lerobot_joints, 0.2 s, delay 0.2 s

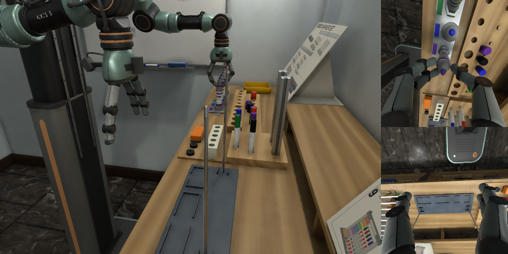R joints -31 2 134 1 -103 -89, 243 -241 998, 0 0 -100, 0 100 0, 126, tips 0 -75 146, 12 74 147, -12 74 147. L joints -10 28 101 27 -90 -167, 367 371 932, -1 -1 -100, 99 13 -1, 23, tips 0 20 145, 12 -23 147, -12 -17 146. Torso joints 930. Base. Camera 487 -690 1201, -21 89 -41, 97 22 -2
{"right_j1.pos": -31.5, "right_j2.pos": 1.7, "right_j3.pos": 134.5, "right_j4.pos": 1.4, "right_j5.pos": -103.0, "right_j6.pos": -88.8, "right_grip.pos": 100, "right_thumb_x.pos": 0.0, "right_thumb_y.pos": -74.9, "right_thumb_z.pos": 145.6, "right_index_x.pos": 11.5, "right_index_y.pos": 73.6, "right_index_z.pos": 146.7, "right_middle_x.pos": -11.5, "right_middle_y.pos": 73.6, "right_middle_z.pos": 146.7, "left_j1.pos": -9.6, "left_j2.pos": 27.5, "left_j3.pos": 100.7, "left_j4.pos": 27.4, "left_j5.pos": -90.2, "left_j6.pos": -167.4, "left_grip.pos": 18, "left_thumb_x.pos": 0.0, "left_thumb_y.pos": 20.3, "left_thumb_z.pos": 145.5, "left_index_x.pos": 11.5, "left_index_y.pos": -22.9, "left_index_z.pos": 147.3, "left_middle_x.pos": -11.5, "left_middle_y.pos": -16.6, "left_middle_z.pos": 146.1, "t1.pos": 930.1, "forward.pos": 0.0, "left.pos": 0.0, "turn_left.pos": 0.0}

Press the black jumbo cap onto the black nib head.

{"right_j1.pos": -31.4, "right_j2.pos": 1.7, "right_j3.pos": 134.4, "right_j4.pos": 1.4, "right_j5.pos": -103.0, "right_j6.pos": -88.8, "right_grip.pos": 100, "right_thumb_x.pos": 0.0, "right_thumb_y.pos": -74.9, "right_thumb_z.pos": 145.6, "right_index_x.pos": 11.5, "right_index_y.pos": 73.6, "right_index_z.pos": 146.8, "right_middle_x.pos": -11.5, "right_middle_y.pos": 73.6, "right_middle_z.pos": 146.8, "left_j1.pos": -7.2, "left_j2.pos": 30.8, "left_j3.pos": 106.4, "left_j4.pos": 30.8, "left_j5.pos": -96.9, "left_j6.pos": -138.7, "left_grip.pos": 34, "left_thumb_x.pos": 0.0, "left_thumb_y.pos": 30.3, "left_thumb_z.pos": 145.5, "left_index_x.pos": 11.5, "left_index_y.pos": -29.2, "left_index_z.pos": 146.4, "left_middle_x.pos": -11.5, "left_middle_y.pos": -29.6, "left_middle_z.pos": 146.1, "t1.pos": 930.1, "forward.pos": 0.0, "left.pos": 0.1, "turn_left.pos": 0.0}
